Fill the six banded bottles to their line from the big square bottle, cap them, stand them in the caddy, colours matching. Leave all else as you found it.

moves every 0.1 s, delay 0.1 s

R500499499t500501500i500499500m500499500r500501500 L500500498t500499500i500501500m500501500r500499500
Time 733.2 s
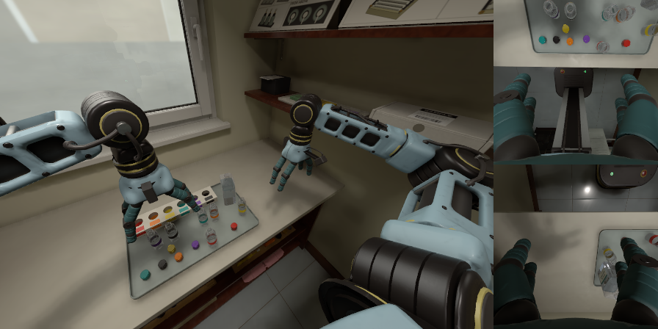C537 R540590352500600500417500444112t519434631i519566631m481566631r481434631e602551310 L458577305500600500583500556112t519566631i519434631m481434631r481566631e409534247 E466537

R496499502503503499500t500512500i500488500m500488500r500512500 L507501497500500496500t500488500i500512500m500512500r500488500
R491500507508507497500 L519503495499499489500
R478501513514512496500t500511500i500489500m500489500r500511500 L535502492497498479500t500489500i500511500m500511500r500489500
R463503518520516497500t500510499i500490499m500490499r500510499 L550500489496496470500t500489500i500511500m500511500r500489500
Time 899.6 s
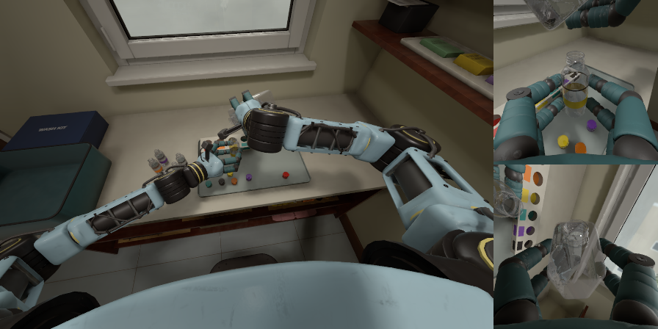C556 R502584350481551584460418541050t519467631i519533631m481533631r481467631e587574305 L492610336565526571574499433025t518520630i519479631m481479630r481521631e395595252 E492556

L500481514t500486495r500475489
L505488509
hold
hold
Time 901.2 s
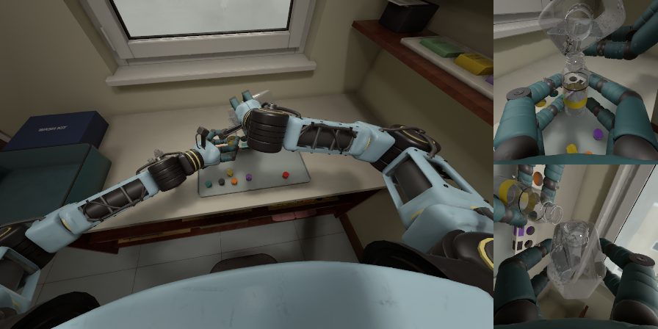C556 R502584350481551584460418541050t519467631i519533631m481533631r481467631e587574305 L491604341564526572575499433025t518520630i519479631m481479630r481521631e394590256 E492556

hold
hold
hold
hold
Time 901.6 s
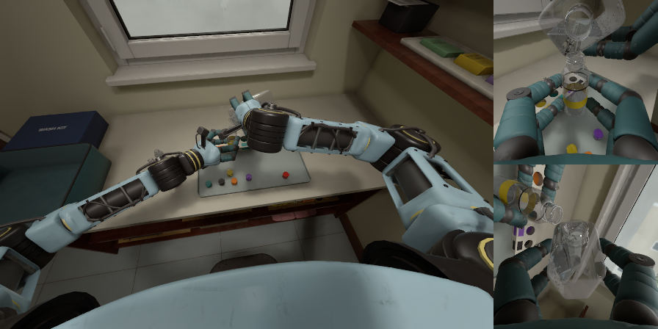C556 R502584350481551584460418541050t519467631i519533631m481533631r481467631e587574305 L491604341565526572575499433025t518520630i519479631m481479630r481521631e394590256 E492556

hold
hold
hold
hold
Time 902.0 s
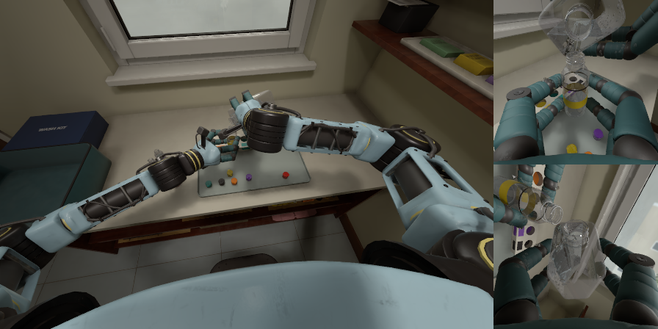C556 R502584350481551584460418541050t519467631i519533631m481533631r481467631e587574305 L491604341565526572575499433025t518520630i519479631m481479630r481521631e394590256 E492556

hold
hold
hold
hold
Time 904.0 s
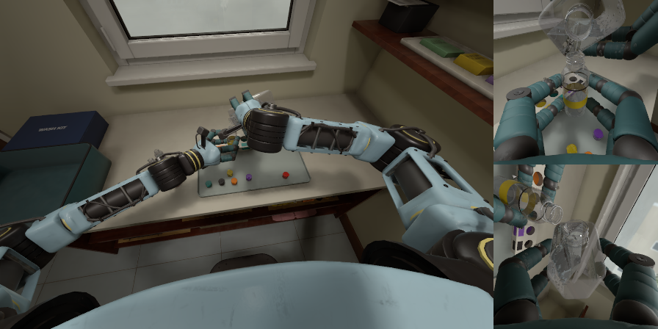C556 R502584350481551584460418541050t519467631i519533631m481533631r481467631e587574305 L491604341565526572575499433025t518520630i519479631m481479630r481521631e394590256 E492556

hold
hold
hold
hold
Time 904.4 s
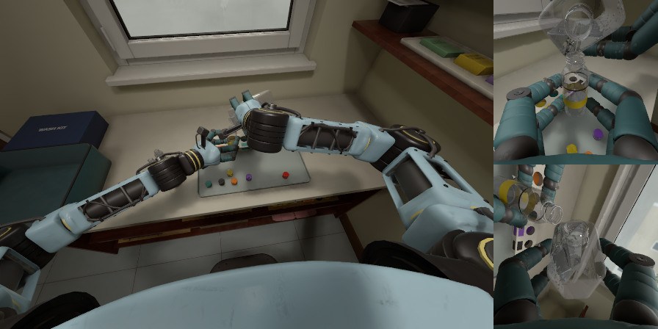C556 R502584350481551584460418541050t519467631i519533631m481533631r481467631e587574305 L491604341565526572575499433025t518520630i519479631m481479630r481521631e394590256 E492556

hold
Lr500474488
hold
hold
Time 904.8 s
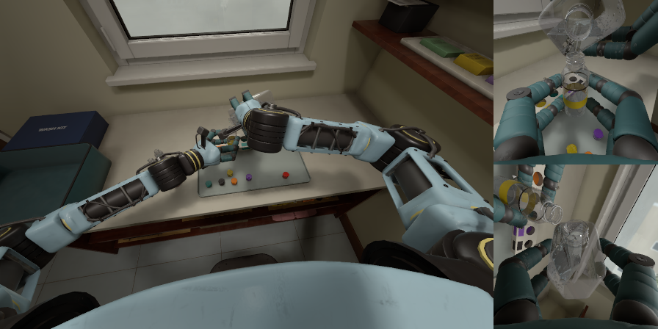C556 R502584350481551584460418541050t519467631i519533631m481533631r481467631e587574305 L491604341565526572575499433025t518520630i519479631m481478630r481521631e394590256 E492556

hold
hold
hold
hold
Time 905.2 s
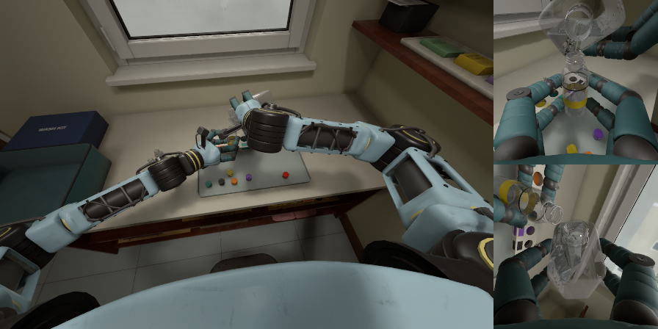C556 R502584350481551584460418541050t519467631i519533631m481533631r481467631e587574305 L491604341565526572575499433025t518520630i519479631m481478630r481521631e394590256 E492556

hold
hold
hold
hold
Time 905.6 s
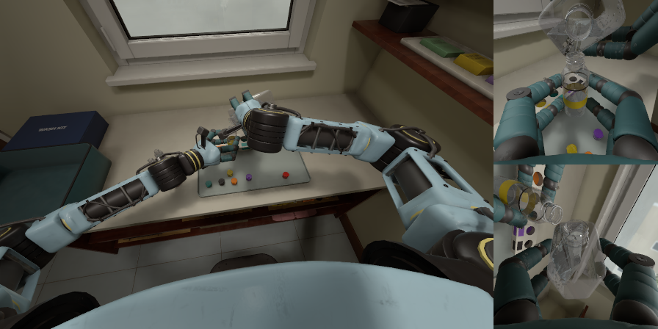C556 R502584350481551584460418541050t519467631i519533631m481533631r481467631e587574305 L491604341565526572575499433025t518520630i519479631m481478630r481521631e394590256 E492556

hold
hold
hold
hold
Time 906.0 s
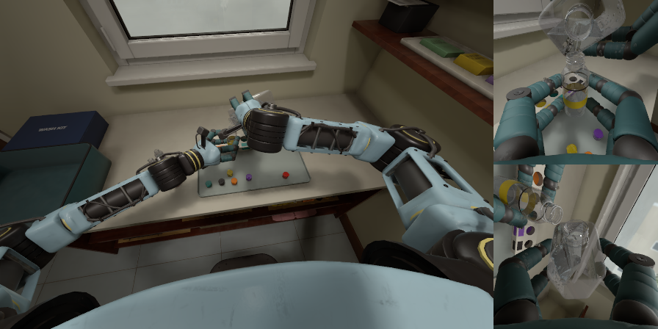C556 R502584350481551584460418541050t519467631i519533631m481533631r481467631e587574305 L491604341565526572575499433025t518520630i519479631m481478630r481521631e394590256 E492556

hold
hold
hold
hold
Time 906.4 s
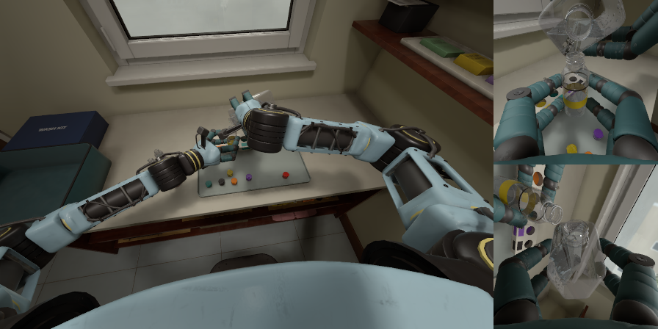C556 R502584350481551584460418541050t519467631i519533631m481533631r481467631e587574305 L491604341565526572575499433025t518520630i519479631m481478630r481521631e394590256 E492556

hold
hold
hold
hold
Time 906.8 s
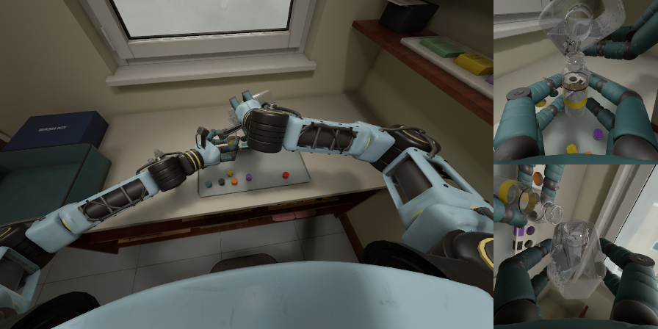C556 R502584350481551584460418541050t519467631i519533631m481533631r481467631e587574305 L491604341565526572575499433025t518520630i519479631m481478630r481521631e394590256 E492556

hold
hold
hold
hold
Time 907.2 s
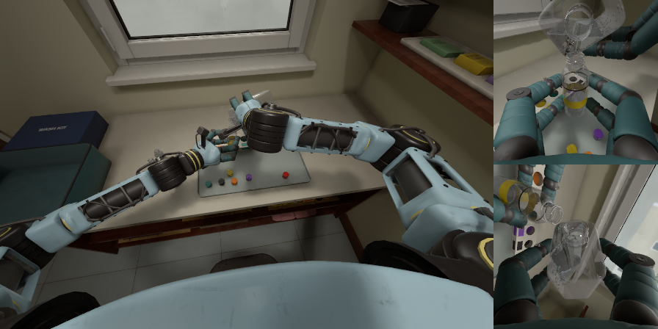C556 R502584350481551584460418541050t519467631i519533631m481533631r481467631e587574305 L491604341565526572575499433025t518520630i519479631m481478630r481521631e394590256 E492556

hold
hold
Lt500487496
hold
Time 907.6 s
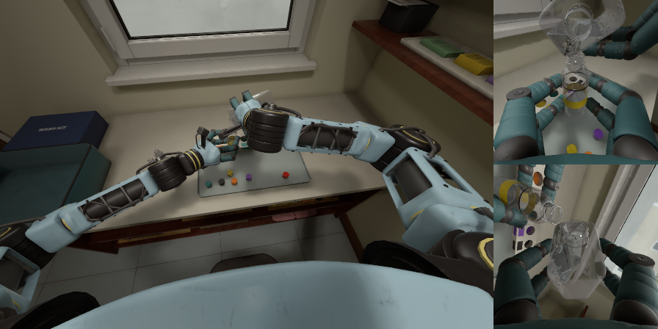C556 R502584350481551584460418541050t519467631i519533631m481533631r481467631e587574305 L491604341565526572575499433025t518520630i519479631m481478630r481521631e394590256 E492556

hold
hold
hold
hold
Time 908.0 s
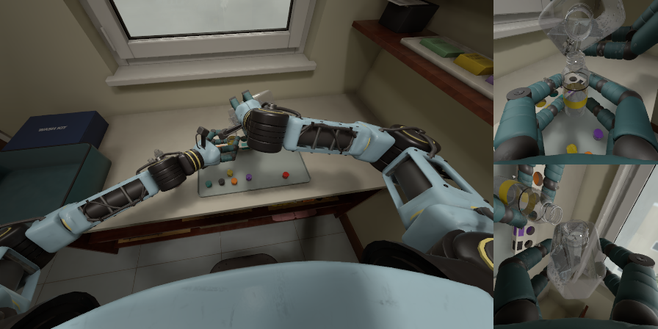C556 R502584350481551584460418541050t519467631i519533631m481533631r481467631e587574305 L491604341565526572575499433025t518520630i519479631m481479630r481521631e394590256 E492556

hold
hold
hold
hold
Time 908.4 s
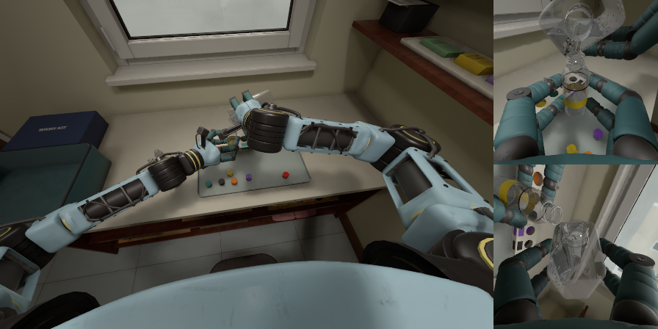C556 R502584350481551584460418541050t519467631i519533631m481533631r481467631e587574305 L491604341565526572575499433025t518520630i519479631m481479630r481521631e394590256 E492556

hold
hold
hold
hold
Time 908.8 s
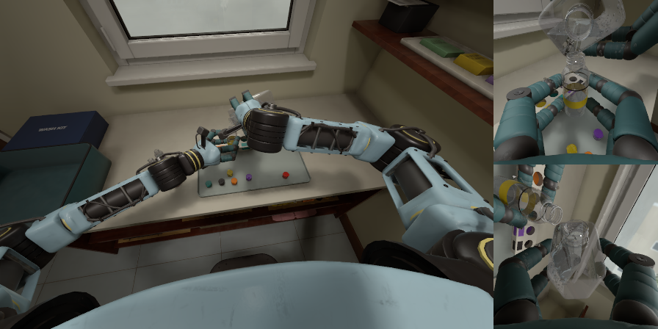C556 R502584350481551584460418541050t519467631i519533631m481533631r481467631e587574305 L491604341565526572575499433025t518520630i519479631m481479630r481521631e394590256 E492556

hold
hold
hold
hold
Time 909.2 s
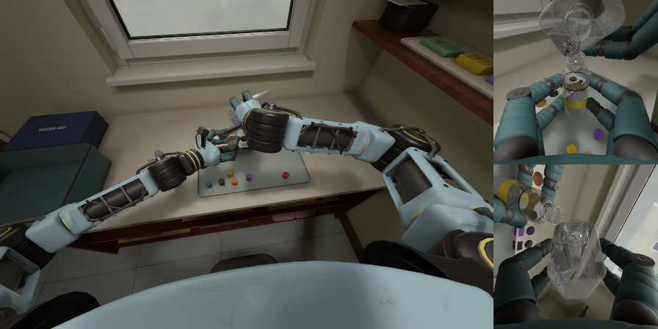C556 R502584350481551584460418541050t519467631i519533631m481533631r481467631e587574305 L491604341565526572575499433025t518520630i519479631m481479630r481521631e394590256 E492556

hold
hold
hold
hold
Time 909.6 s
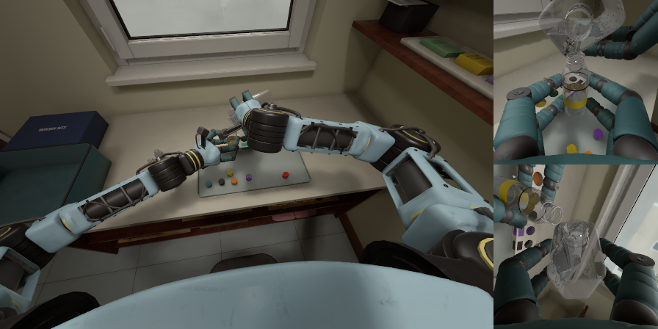C556 R502584350481551584460418541050t519467631i519533631m481533631r481467631e587574305 L491604341565526572575499433025t518520630i519479631m481479630r481521631e394590256 E492556

hold
hold
hold
hold
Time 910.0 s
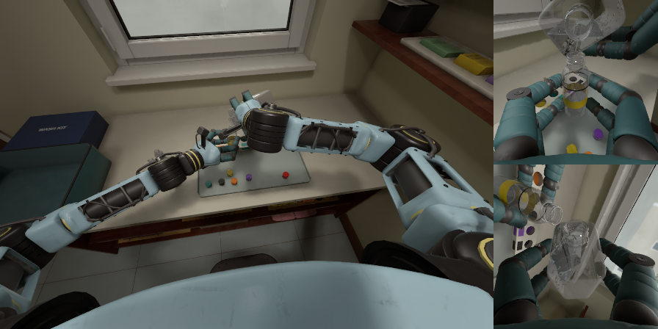C556 R502584350481551584460418541050t519467631i519533631m481533631r481467631e587574305 L491604341565526572575499433025t518520630i519479631m481479630r481521631e394590256 E492556

hold
hold
hold
hold
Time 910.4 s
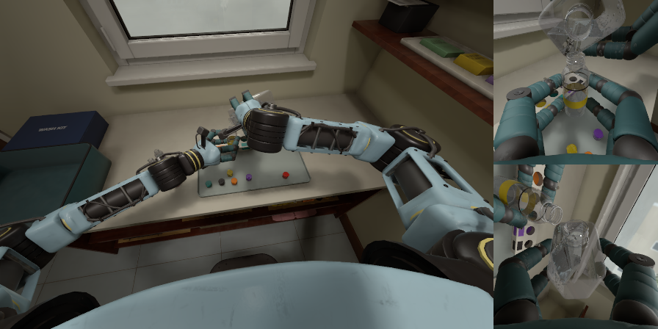C556 R502584350481551584460418541050t519467631i519533631m481533631r481467631e587574305 L491604341565526572575499433025t518520630i519479631m481479630r481521631e394590256 E492556

hold
hold
hold
hold
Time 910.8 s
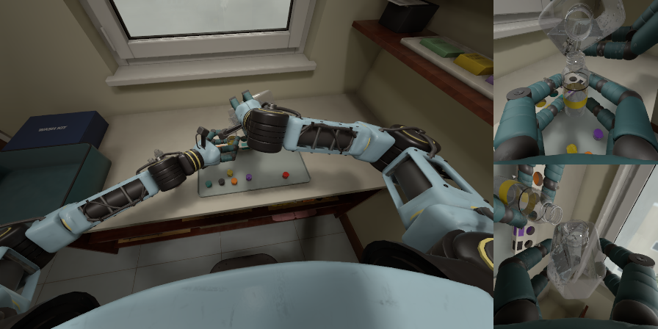C556 R502584350481551584460418541050t519467631i519533631m481533631r481467631e587574305 L491604341565526572575499433025t518520630i519479631m481479630r481521631e394590256 E492556

hold
hold
hold
hold
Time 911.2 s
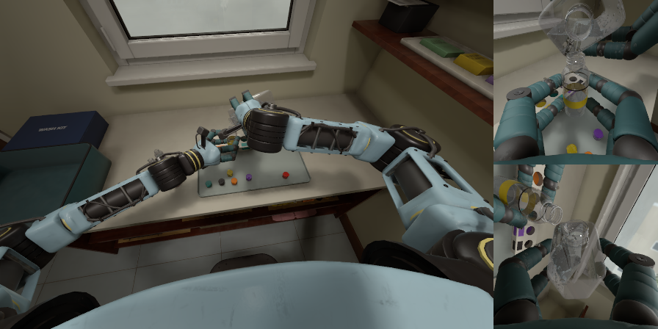C556 R502584350481551584460418541050t519467631i519533631m481533631r481467631e587574305 L491604341565526572575499433025t518520630i519479631m481479630r481521631e394590256 E492556

hold
hold
hold
hold
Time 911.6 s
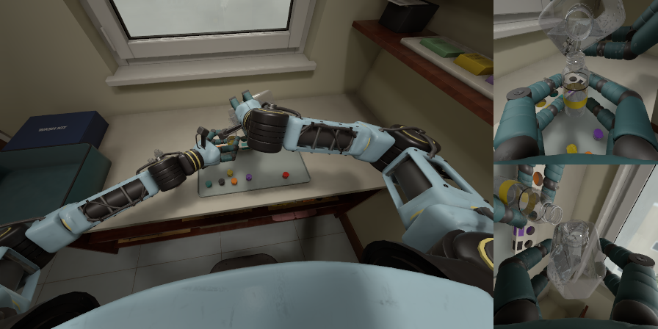C556 R502584350481551584460418541050t519467631i519533631m481533631r481467631e587574305 L491604341565526572575499433025t518520630i519479631m481479630r481521631e394590256 E492556

hold
hold
hold
hold
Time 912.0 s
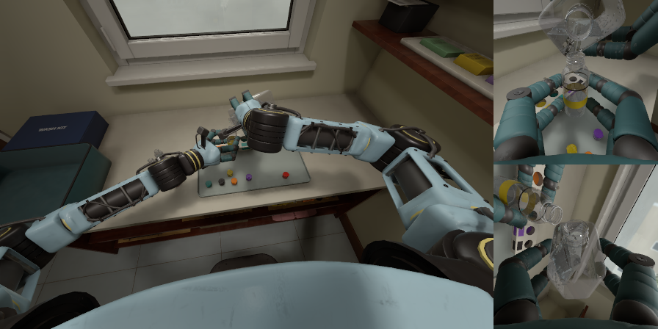C556 R502584350481551584460418541050t519467631i519533631m481533631r481467631e587574305 L491604341565526572575499433025t518520630i519479631m481479630r481521631e394590256 E492556

hold
hold
hold
hold
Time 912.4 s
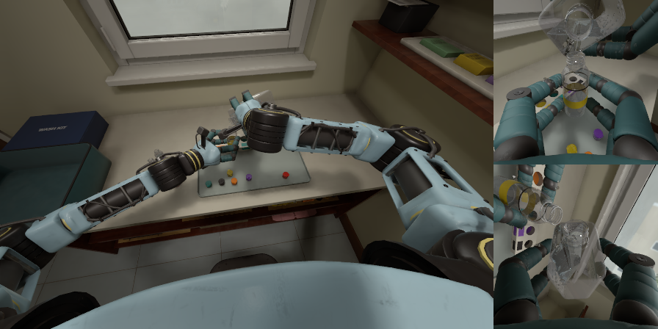C556 R502584350481551584460418541050t519467631i519533631m481533631r481467631e587574305 L491604341565526572575499433025t518520630i519479631m481479630r481521631e394590256 E492556

hold
R499503499502500498500
R498506499504500495500
R499504499506500494500
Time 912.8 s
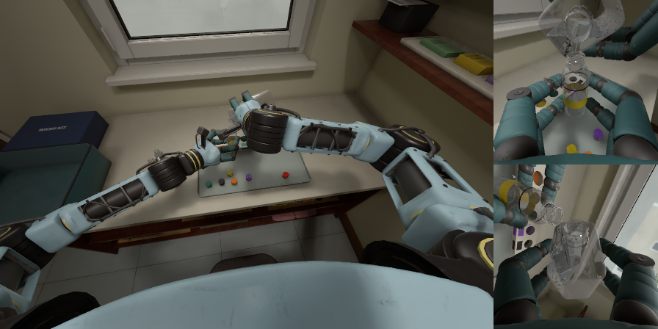C556 R502584350481551584460418541050t519467631i519533631m481533631r481467631e587574305 L491604341565526572575499433025t518520630i519479631m481479630r481521631e394590256 E492556

R500500499506500494500
R500498499505500495500
hold
hold
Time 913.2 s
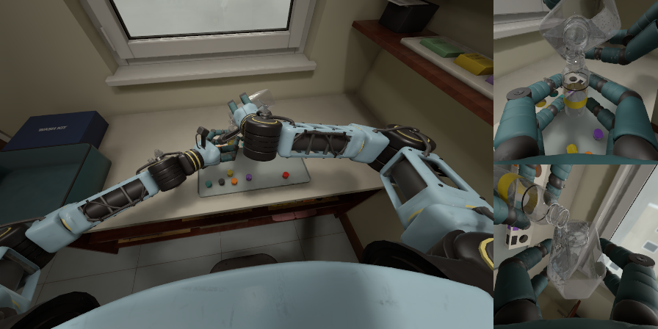C556 R502585350485546587454418535050t519467631i519533631m481533631r481467631e586574305 L491604341564526572575499433025t518520630i519479631m481479630r481521631e394590256 E492556

R501499499501500499500
hold
hold
hold
